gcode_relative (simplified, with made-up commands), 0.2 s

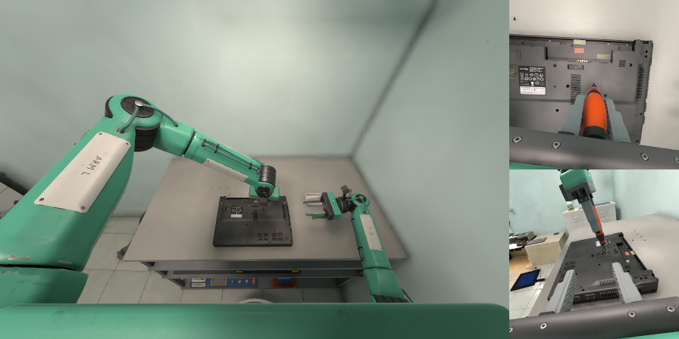R 526 -229 118, -1 99 -12, 100 1 0, 50. L 538 -41 138, 19 -3 -98, -13 -99 0, 26. Base. Head 0 46. Camera 136 -2 759, 69 0 -72, 0 -100 0

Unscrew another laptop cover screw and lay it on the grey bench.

T2 G91 G1 X-16.4 Y-37.1 Z1.1 A2.9 B3.5 C-22.7 S0.0
